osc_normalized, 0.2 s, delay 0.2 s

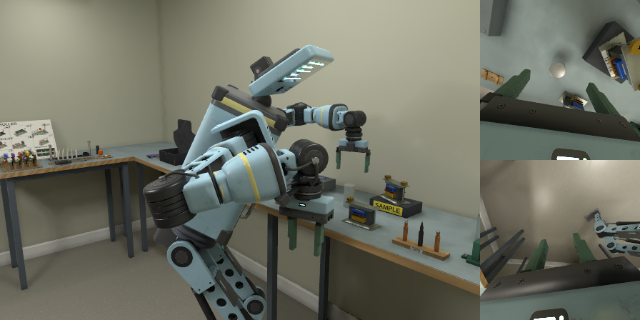R 228 -503 171, 0 0 -100, -88 47 0, 49. L 487 306 172, 0 0 -100, 87 -50 0, 110. Base. Camera 157 -1325 541, -9 97 -20, 100 9 -1

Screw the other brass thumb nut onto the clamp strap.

[0.000, 0.000, 0.000, 0.000, 0.000, 0.000, 0.10, 0.034, 0.162, 0.000, -0.002, 0.002, 0.519, -1.00, 0.000, 0.000, 0.000]
